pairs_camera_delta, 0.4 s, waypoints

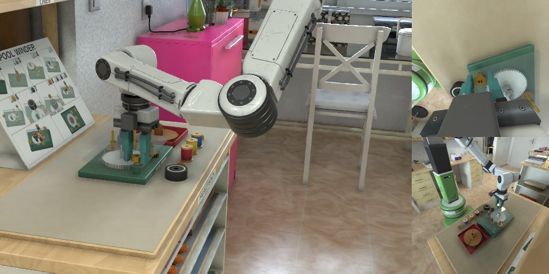R -163 46 1368, -3 95 31, -93 -14 33, 33. Base. Camera 554, 3 -95 -32

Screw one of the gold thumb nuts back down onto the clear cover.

position x=+0 y=+0 z=+0 rotation rx=+0.0 ry=+0.5 rz=+0.3 grip=-33 | base forward=+0 left=+0 turn_left=+0.0
